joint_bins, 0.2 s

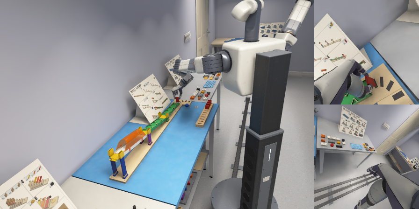R joints -7 146 -40 123 60 9 70, 409 -473 334, 0 0 -100, 100 0 0, 96, tips 15 -12 123, 21 106 124, 4 106 125, -13 107 122, -28 104 102. L joints 76 9 -117 47 -122 63 -73, 707 171 63, 0 1 -100, -68 -73 -1, 13, tips 15 -27 124, 15 -66 126, 6 -45 62, -10 -43 56, -22 -42 51. Torso joints 790. Base. Camera -959 860 842, 87 -26 -42, -33 -94 -9

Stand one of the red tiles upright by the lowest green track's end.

128 128 128 128 128 128 128 255 128 128 128 128 128 128 128 128 128 128 128 128 128 128 128 128 128 128 127 128 128 128 0 128 128 128 128 128 128 128 128 128 128 128 128 128 128 128 128 128 128 128
